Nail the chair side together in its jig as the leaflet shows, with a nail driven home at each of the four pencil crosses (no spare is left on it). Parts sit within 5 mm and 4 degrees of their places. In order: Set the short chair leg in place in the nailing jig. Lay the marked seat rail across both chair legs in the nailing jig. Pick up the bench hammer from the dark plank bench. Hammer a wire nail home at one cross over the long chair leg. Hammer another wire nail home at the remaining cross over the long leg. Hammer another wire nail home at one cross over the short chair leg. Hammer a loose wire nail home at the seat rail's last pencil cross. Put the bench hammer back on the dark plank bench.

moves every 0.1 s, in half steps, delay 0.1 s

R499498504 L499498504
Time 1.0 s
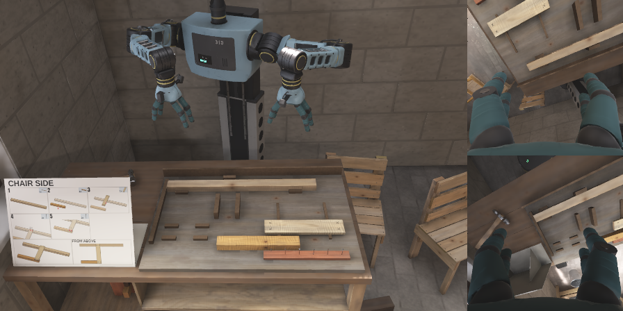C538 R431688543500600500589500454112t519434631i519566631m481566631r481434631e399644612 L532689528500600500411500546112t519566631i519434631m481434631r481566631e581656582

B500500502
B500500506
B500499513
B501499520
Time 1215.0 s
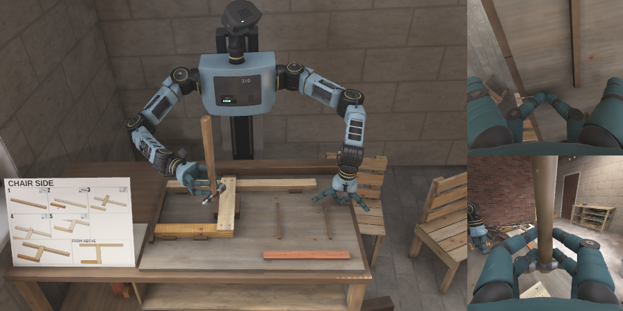C538 R465714481577500436436499423016t518484630i519516631m481517631r481483630e389724585 L576766504493600499404493527112t519592615i519407615m481493630r481507631e597707580

L495498503
L495496503
L495492503
L495488503
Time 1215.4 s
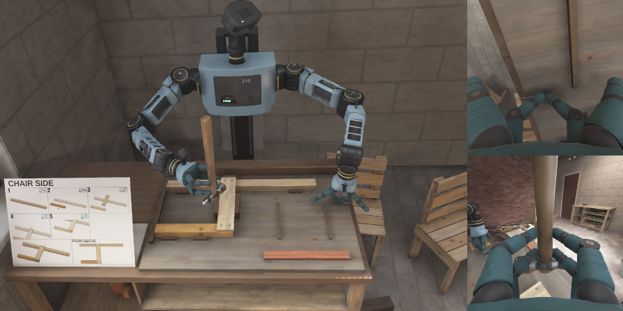C538 R465714481577500436436499423016t518484630i519516631m481517631r481483630e389724585 L576766504493600499404493527112t519592615i519407615m481493630r481507631e597707580

L496486505
L497486503
L497486503
hold
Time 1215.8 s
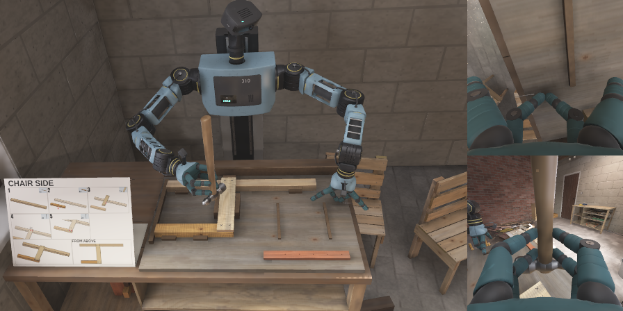C538 R465714481577499436436498423016t518484630i519516631m481517631r481483630e389724585 L575763504493600499404493527112t519592615i519407615m481493630r481507631e597706580

hold
hold
hold
L500492506498512496500
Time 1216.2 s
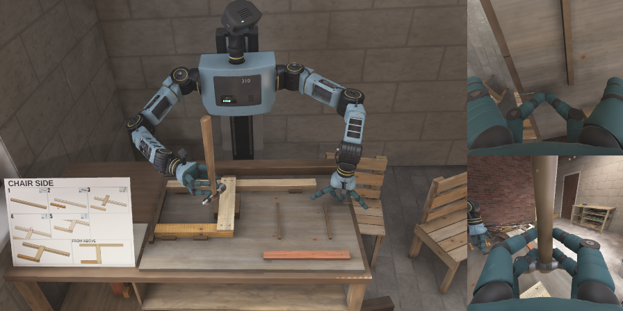C538 R465714481577499436436499423016t518484630i519516631m481517631r481483630e389724585 L575763504493600499404493527112t519592615i519407615m481493630r481507631e597706580

L502486510495524493500
L504482514495540490500
L504484517495548490500
L503490518499556492500
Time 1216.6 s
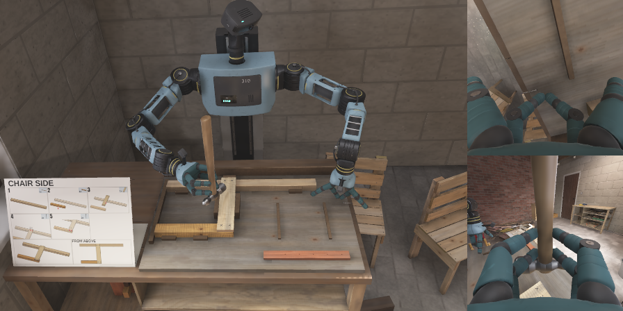C538 R465714481577499436436498423016t518484630i519516631m481517631r481483630e389724585 L575761505497600498409498542112t519592615i519407615m481493630r481507631e598705581

L503496518501558493500
L503500518504560493500
L503502518505560494500
L503502518505560494500
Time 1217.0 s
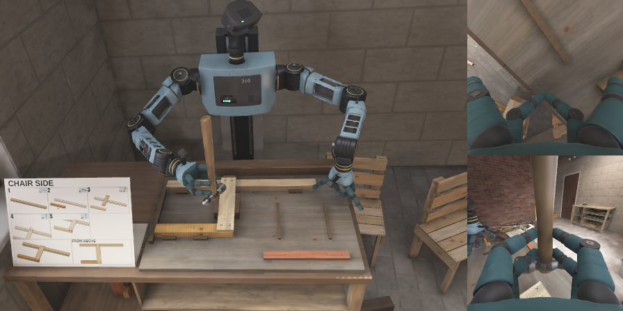C538 R465714481577500436436499423016t518484630i519516631m481517631r481483630e389724585 L576760508501600499430501572112t519592615i519407615m481493630r481507631e599704582

L503502518505560494500
L503502518504558495500
L504504517504556495500e503492503
L503506515504552495500
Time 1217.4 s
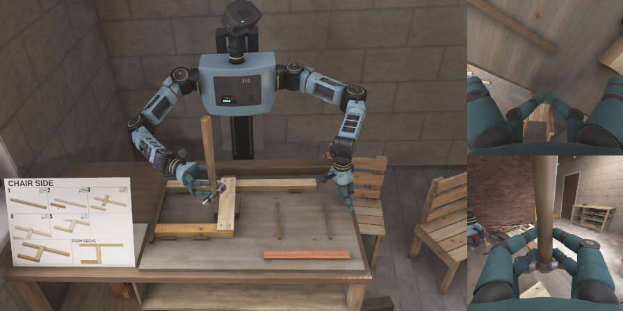C538 R465714481577499436436499423016t518484630i519516631m481517631r481483630e389724585 L577761511504600501461501592112t519592615i519407615m481493630r481507631e600704583

L504508514501546496500
L504508514501544496500
L504510514501542496500
L504510514500538497500
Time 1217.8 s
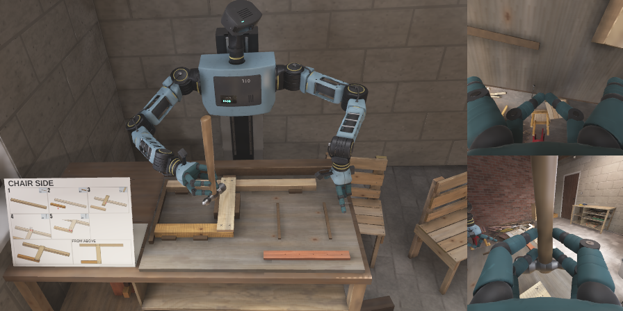C538 R465714481577499436436498423016t518484630i519516631m481517631r481483630e389724585 L578763513507600500490500599112t519592615i519407615m481493630r481507631e602703585

L502510513500532497500
L501508508501522498500
L500506506
L500504503
